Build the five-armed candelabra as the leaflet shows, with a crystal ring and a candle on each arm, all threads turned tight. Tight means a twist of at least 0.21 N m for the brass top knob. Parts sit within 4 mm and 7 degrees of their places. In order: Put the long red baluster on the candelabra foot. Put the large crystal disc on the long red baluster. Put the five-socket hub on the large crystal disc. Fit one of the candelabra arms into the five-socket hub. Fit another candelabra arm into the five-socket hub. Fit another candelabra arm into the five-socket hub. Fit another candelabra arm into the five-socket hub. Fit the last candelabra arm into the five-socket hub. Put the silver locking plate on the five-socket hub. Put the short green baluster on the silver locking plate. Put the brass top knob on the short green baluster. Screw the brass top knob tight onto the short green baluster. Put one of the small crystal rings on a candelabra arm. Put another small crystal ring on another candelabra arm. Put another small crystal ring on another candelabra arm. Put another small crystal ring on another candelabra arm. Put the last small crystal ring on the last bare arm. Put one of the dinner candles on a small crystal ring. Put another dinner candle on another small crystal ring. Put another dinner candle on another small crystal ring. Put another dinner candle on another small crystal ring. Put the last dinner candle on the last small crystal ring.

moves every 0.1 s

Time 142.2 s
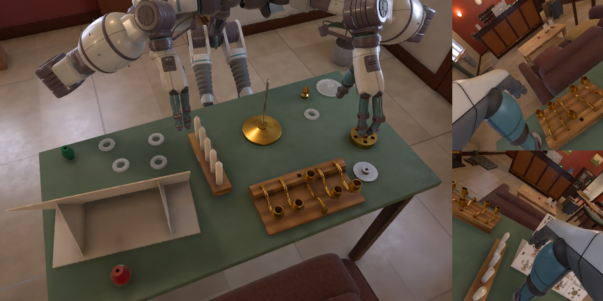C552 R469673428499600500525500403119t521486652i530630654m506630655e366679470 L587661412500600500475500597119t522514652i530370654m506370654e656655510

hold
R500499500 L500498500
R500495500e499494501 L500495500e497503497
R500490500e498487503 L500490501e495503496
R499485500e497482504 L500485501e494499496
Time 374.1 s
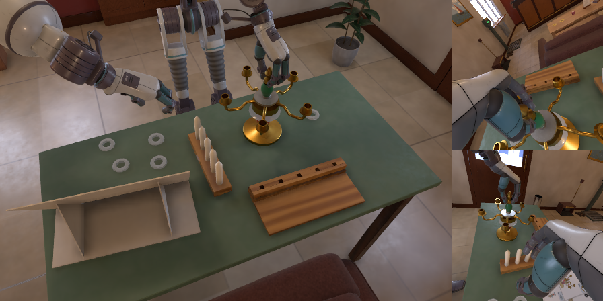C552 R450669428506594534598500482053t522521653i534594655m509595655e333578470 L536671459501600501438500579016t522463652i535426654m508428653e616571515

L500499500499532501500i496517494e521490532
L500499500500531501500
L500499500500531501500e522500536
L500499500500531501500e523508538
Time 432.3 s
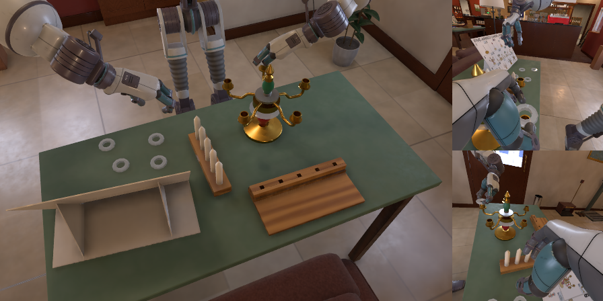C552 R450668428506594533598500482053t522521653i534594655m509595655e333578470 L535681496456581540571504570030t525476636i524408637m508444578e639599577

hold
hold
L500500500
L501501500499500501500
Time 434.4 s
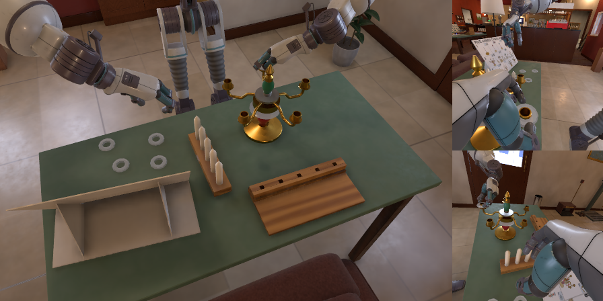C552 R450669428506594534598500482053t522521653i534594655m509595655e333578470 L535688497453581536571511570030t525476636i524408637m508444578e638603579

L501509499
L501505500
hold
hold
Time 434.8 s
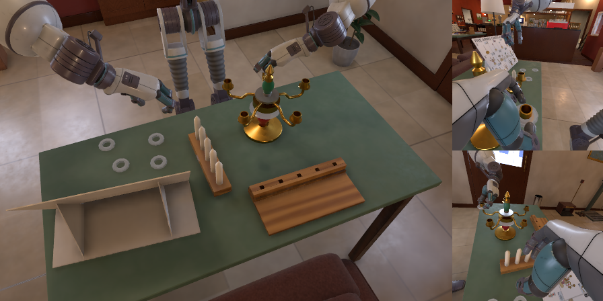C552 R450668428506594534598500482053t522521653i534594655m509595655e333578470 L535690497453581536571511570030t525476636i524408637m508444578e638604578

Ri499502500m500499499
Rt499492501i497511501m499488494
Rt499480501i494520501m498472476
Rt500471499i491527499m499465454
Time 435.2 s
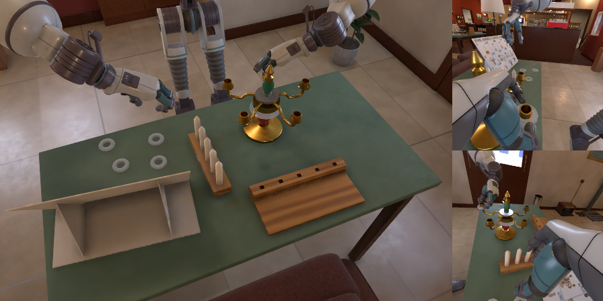C552 R450669428506594534598500482064t521507655i529611656m507571637e333578470 L535690497453581536571511570030t525476636i524408637m508444578e638604579

Rt501477498i493522497m500476450
Rt501485498i494513497m501490467
Rm501498488
Rt500497499i498502499m501499496
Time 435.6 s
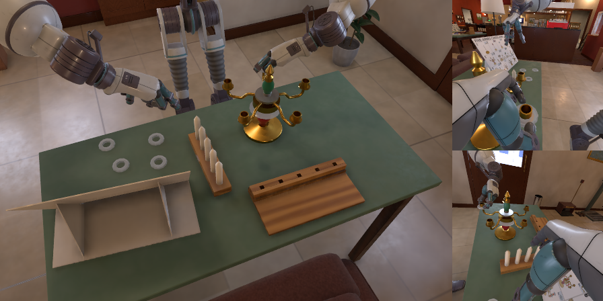C552 R450669428506594534598500482085t522487652i522629653m508555595e333578470 L535690497453581536571511570030t525476636i524408637m508444578e638604579

hold
Rm500500498
hold
Lt499490498
hold
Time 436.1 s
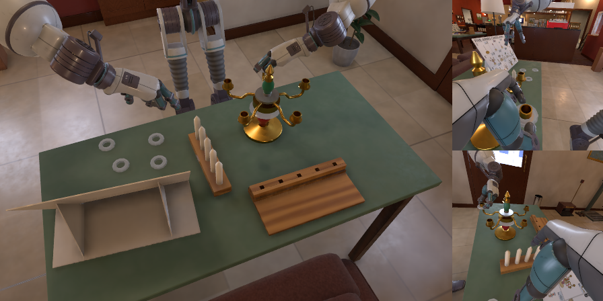C552 R450669428506594534598500482085t522486652i522629653m509555593e333578470 L535690497453581536571511570030t525476636i524408637m508444578e638604579

hold
hold
hold
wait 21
R499506499501503499500t500508502i500491502 Lt499493499i501508498
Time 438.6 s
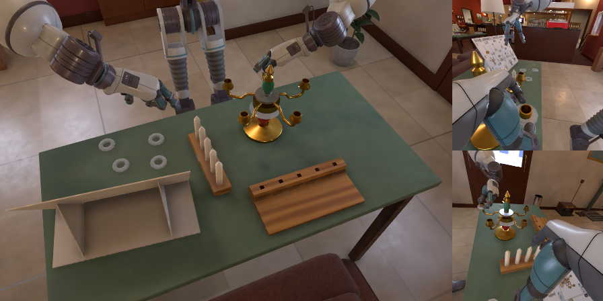C552 R450669428506594534598500482085t522486652i522629653m509555593e333578470 L535690497453581536571511570030t524476636i524408637m508444578e638604579

R498514498502507499500t500511502i500488502 Lt500498500i500502500
R496522498503511498500t500513501i500487501 Lt500500501i500500501
R495526497503514497500t500511500i500489500 Lt500501502i500499502
R493531497503516496500t499510500i499490500 Lt498501503i500499503
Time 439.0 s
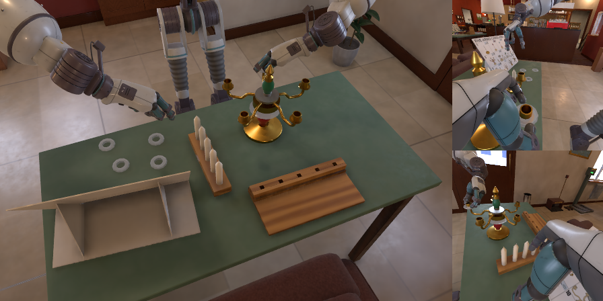C552 R449678427515592536594499466061t522502653i522612654m509554593e332581471 L535690497453581536571511570031t524477638i524407639m508444578e638604579

R493534496504518495500t499510500i499490499 L499499500t499501503i499498503
R493536496504519495500t500509498i501489492 L500491501t499504506i498497506
R494537496504519496500t501510492 L502482502t499505507i497495508m500501505e502490506
R494536497504518496500t502510487i501496492 L512477505500498499500t497504506m500501507e504484517
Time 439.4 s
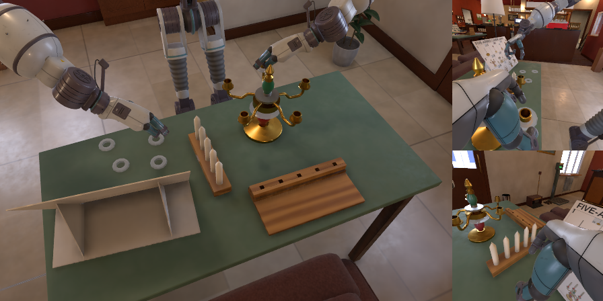C552 R447693426530588537581497442040t522516649i522599647m509554593e329587474 L536685497453581535571511570039t522482645i522401647m508445581e639602580

R494536498504518496500t500503494i501498494 L525477508500495497500t498502502i500498502m500500507e504481531
R494537499504519496500t500500497 L538482513500493496500t499501500i500500499m500500507e503481544
R495535498503519496500t501504493i501498494 L547487516499492495500t501501499m500500507e500481551
R494537499503519496500t500503495i500499498 L551491518499491494500m500501506
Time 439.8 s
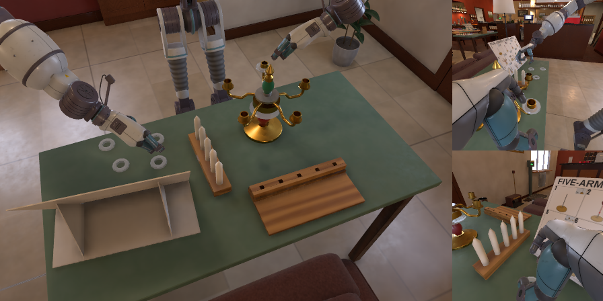C552 R445707425544584533563497423034t523521639i524595640m509554593e329595475 L553678503455584529563507577040t521483646i522401647m508445591e639594597

R495535498503518496500t500500499i500500501 L551490516499491494500
R494532499503516496500 L551491516499491494500
R495527498503514497500t500499501 L551491516499491494500
R497519499502511498500 L551490516499491494500
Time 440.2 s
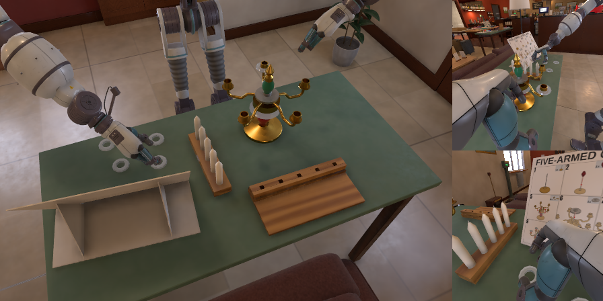C552 R444719423554580527545499411035t523520640i523596642m509554593e328605479 L574674509459589522552504585040t522484646i522401647m508446593e636587618

R499513499501507498500 L550491516499491494500
R499507500500504499500 L550491516499491494500e487492539
R500503500 L548492516500491494500
L542492514500492494500
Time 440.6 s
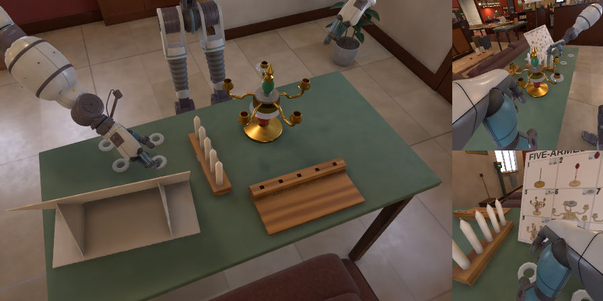C552 R444722424556579525541500409035t523520640i523596642m509554593e327610481 L595671516464592515541501591040t522484646i522401647m508446593e630583634

L536492511499493495500
L527495508500495496500
L518498505500497498500
L509499502
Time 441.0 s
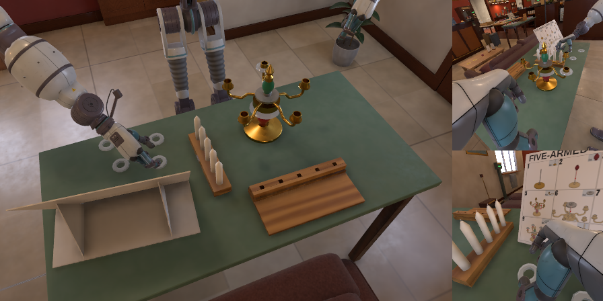C552 R444722423556579524541499409035t523520640i523596642m509554593e327610481 L605669519467594512535500594040t522484646i522401647m508446593e627581641

L503500501500500499500
hold
hold
R503506501
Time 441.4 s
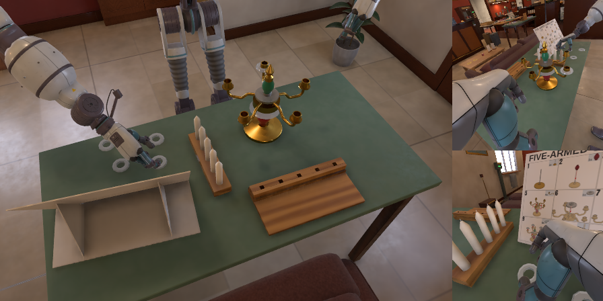C552 R444722423556579524541499409035t523520640i523596642m509554593e327610481 L605669519468594512535500594040t522484646i522401647m508446593e627580642

R505512501500499500500
R504518501 L500500499
R501519499
R500518500
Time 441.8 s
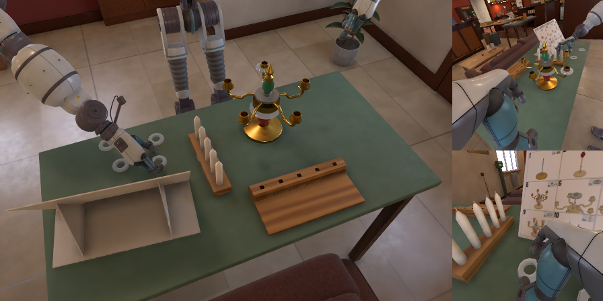C552 R445729423556579525542500409035t523520640i523596642m509554593e329616481 L605669519468594512535500594040t522484646i522401647m508446593e627580641

R500514500
hold
R500502500
hold
hold
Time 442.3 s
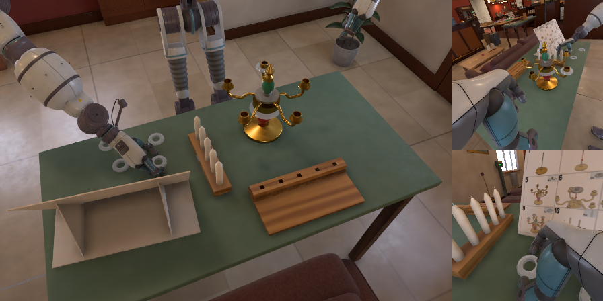C552 R445732423556579525542499409035t523520640i523596642m509554593e330619482 L605668519468594512535500594040t522484646i522401647m508446593e627580641

R500502500t501504493i501497494
R501503501t501505493i501496493
R502503501t501505495i501496495
R502502500t500501502i500499501
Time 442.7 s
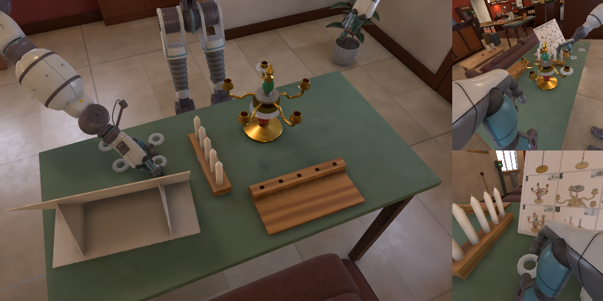C552 R446733424556579525541499409029t524524634i524593635m509554593e330620482 L605668519468594512535500594040t522484646i522401647m508446593e627580641

R501502500t499501503i500497502m500500497
Rt499502501i500497500m500500496
R501503501t499503499m500500496
Rm500500497
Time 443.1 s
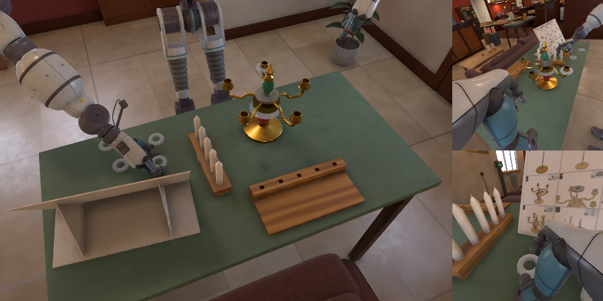C552 R446733424556579525541499409029t524524635i524592636m509555589e330620482 L605669519468594512535500594040t522484646i522401647m508446593e627580641

R501502501
R501501501
R500500501
R500498501
R500490500
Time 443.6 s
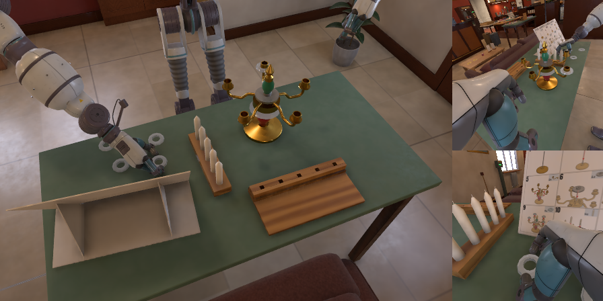C552 R446732424556579525541499409029t524524635i524593636m509555588e330620482 L605669519468594512535500594040t522484646i522401647m508446593e627580641

R501480499
R504472497t501504499i501496499m500500499
R509470498m500500498
R512470497500500500500t501505499i501495499m500500498
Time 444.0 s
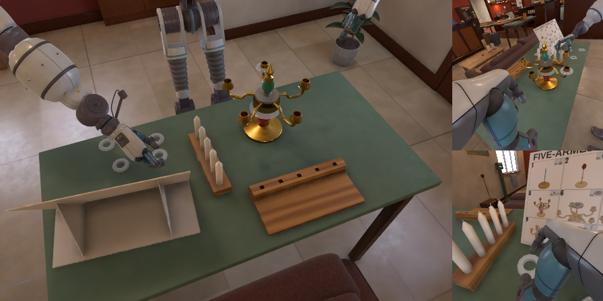C552 R448721423556579524541499409029t524524635i525592636m509555586e329610478 L605668519468594512535500594040t522484646i522401647m508446593e627580641

R514470497t500506499m500500498
R516471497i500494498m500500498e507474487
R519469497500500500500t500507498i500493498m500500498e507476488
R521466496500501500500m500500498e508473486
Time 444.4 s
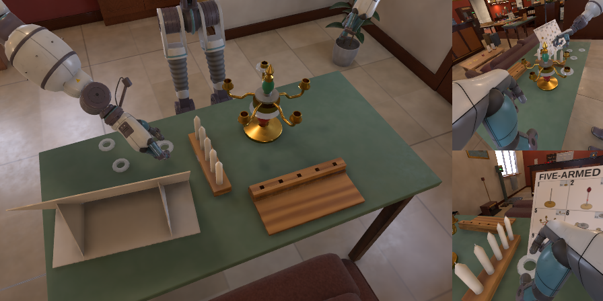C552 R455708422557579524540499408029t524524635i524592636m509555584e331599473 L605668519468594512535500594040t522484646i522401647m508446593e627580641

R523466498t501508498i501492498m500500498e510472484
R526457495e510469485
R528453496500500501500t500509498i501491498m500501498e513465484
R530455498t500510497i501490497m500501498e516464482
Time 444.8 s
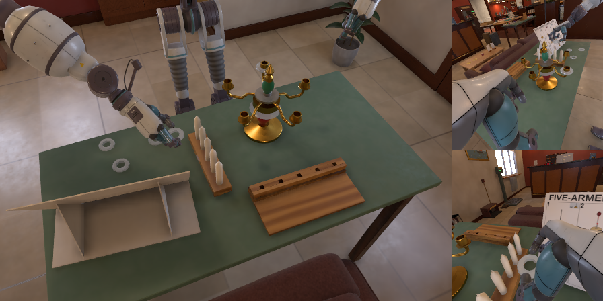C552 R466690421557579523539499408029t524524635i524592637m509555581e336587467 L605669519468594513535500594040t522484646i522401647m508446593e627580641

R533453497500501500500e519464482
R536457499e519471483
R538460501500501501500t501511497m500500498e517483486
R528473502
